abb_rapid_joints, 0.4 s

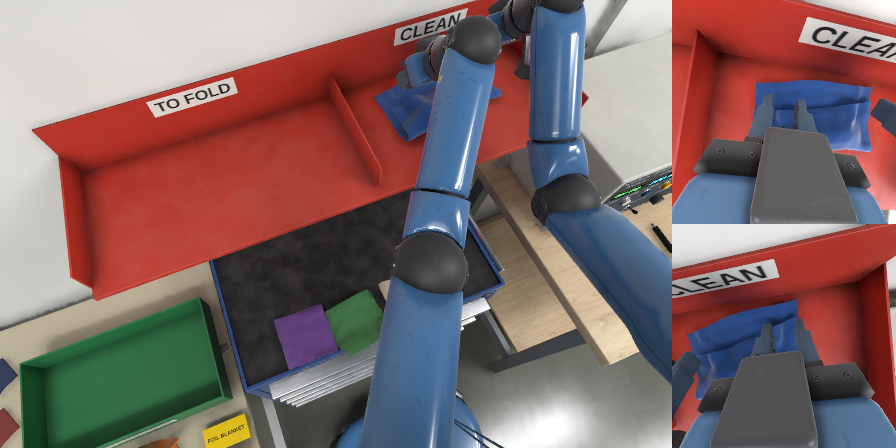R joints 12 61 75 7 -104 -9, 770 -337 412, 53 0 -85, 0 -100 0, 30. L joints -36 74 41 -20 -84 31, 750 -175 412, 60 -1 -80, -2 -100 0, 30. Torso joints 844. Base. Camera 244 177 991, 42 -15 -90, -38 -93 -2
T_ROB_R: MoveAbsJ [12.0,60.7,74.5,6.5,-103.8,-8.5], vmax, fine, tool0;
T_ROB_R: g_MoveTo 30.0;
T_ROB_L: MoveAbsJ [-36.0,74.3,41.5,-20.4,-84.4,31.3], vmax, fine, tool0;
T_ROB_L: g_MoveTo 30.4;
Set_torso [844.4];
Set_base [0.0,0.0,0.0];

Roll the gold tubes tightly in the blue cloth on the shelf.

T_ROB_R: MoveAbsJ [12.1,61.1,74.5,6.8,-102.9,-8.2], vmax, fine, tool0;
T_ROB_L: MoveAbsJ [-35.7,73.2,44.6,-20.5,-84.3,28.9], vmax, fine, tool0;
Set_base [0.1,0.0,0.0];
